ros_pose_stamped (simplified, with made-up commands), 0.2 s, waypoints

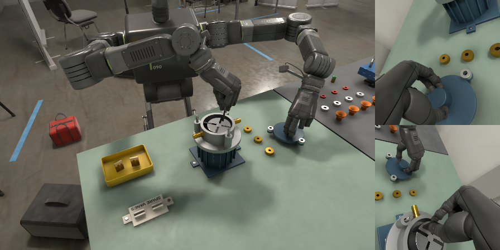R 491 135 997, 0 0 -100, 49 87 0, 0, tips 16 39 125, 17 54 126, 6 45 63, -10 42 56, -22 42 52. L 471 386 845, 0 0 -100, -73 68 0, 28, tips 15 -25 124, 24 -68 125, 6 -68 125, -10 -43 56, -22 -42 51. Base. Camera 1037 -51 1417, -76 10 -65, 17 98 -5
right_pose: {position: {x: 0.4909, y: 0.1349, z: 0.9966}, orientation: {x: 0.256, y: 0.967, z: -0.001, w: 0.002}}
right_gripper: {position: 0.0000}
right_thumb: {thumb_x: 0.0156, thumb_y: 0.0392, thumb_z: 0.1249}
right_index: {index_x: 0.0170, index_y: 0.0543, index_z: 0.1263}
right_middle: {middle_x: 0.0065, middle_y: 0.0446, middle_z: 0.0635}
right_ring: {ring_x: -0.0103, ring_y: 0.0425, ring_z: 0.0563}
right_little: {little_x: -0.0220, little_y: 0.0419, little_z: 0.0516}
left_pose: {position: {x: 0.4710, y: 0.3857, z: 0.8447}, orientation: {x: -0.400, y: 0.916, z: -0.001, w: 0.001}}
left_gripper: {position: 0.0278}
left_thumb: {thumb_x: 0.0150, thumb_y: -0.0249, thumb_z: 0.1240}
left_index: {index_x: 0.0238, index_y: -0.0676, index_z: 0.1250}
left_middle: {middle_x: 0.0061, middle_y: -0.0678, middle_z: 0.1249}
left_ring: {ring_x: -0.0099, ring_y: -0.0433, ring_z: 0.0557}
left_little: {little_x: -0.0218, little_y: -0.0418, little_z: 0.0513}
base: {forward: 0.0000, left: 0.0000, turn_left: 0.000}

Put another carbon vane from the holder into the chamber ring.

right_pose: {position: {x: 0.4835, y: 0.1338, z: 0.9948}, orientation: {x: 0.275, y: 0.961, z: 0.019, w: 0.003}}
right_thumb: {thumb_x: 0.0178, thumb_y: 0.0494, thumb_z: 0.1219}
right_index: {index_x: 0.0183, index_y: 0.0441, index_z: 0.1229}
right_middle: {middle_x: 0.0065, middle_y: 0.0446, middle_z: 0.0634}
right_ring: {ring_x: -0.0105, ring_y: 0.0419, ring_z: 0.0568}
right_little: {little_x: -0.0216, little_y: 0.0419, little_z: 0.0517}
left_pose: {position: {x: 0.4710, y: 0.3855, z: 0.8457}, orientation: {x: -0.400, y: 0.916, z: 0.000, w: 0.001}}
left_gripper: {position: 0.0129}
left_thumb: {thumb_x: 0.0167, thumb_y: -0.0479, thumb_z: 0.1171}
left_index: {index_x: 0.0217, index_y: -0.0538, index_z: 0.1204}
left_middle: {middle_x: 0.0059, middle_y: -0.0583, middle_z: 0.1214}
left_ring: {ring_x: -0.0100, ring_y: -0.0436, ring_z: 0.0555}
left_little: {little_x: -0.0215, little_y: -0.0417, little_z: 0.0513}
base: {forward: 0.0001, left: 0.0000, turn_left: 0.000}
